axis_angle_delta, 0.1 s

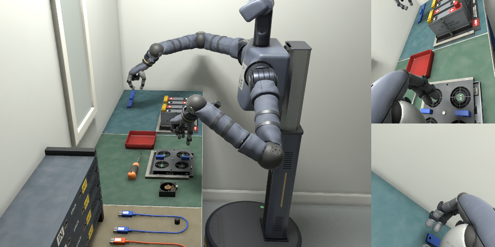R 638 -231 151, 0 0 -100, 100 0 0, 26, tips 15 27 124, 24 67 126, 7 67 125, -10 40 66, -21 39 59. L 374 311 142, 2 -1 -100, -50 86 -2, 42, tips 15 -18 125, 24 -75 126, 6 -75 125, -10 -40 66, -22 -39 59. Base. Camera 339 1644 874, 2 -89 -45, -100 -3 0

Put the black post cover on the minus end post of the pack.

right position: 0.0 0.0 0.0; rotation: -0.76 -0.58 -0.28 0.1; gripper: 2.6; thumb: 0.0 0.0 0.0; index: 0.0 0.0 0.0; middle: 0.0 0.1 0.0; ring: 0.0 -0.1 0.0; little: 0.0 0.0 0.0
left position: 0.3 5.3 0.0; rotation: 0.10 0.12 0.99 4.6; gripper: 4.2; thumb: 0.0 0.0 0.0; index: 0.0 0.0 0.0; middle: 0.0 0.0 0.0; ring: 0.0 0.0 0.0; little: 0.0 0.0 0.0
base: 0.0 0.0 0.0
